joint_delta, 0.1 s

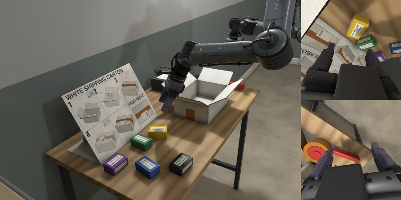R joints -17 6 -10 119 15 -102 42, 323 -223 162, 0 0 -100, -70 -71 0, 94. L joints -21 47 4 106 -43 -56 -77, 383 480 149, 35 26 -90, -63 78 -2, 76. Torso joints 601. Camera -152 1310 659, 53 -72 -44, -82 -57 -5

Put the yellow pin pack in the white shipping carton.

L535523447397514597411500
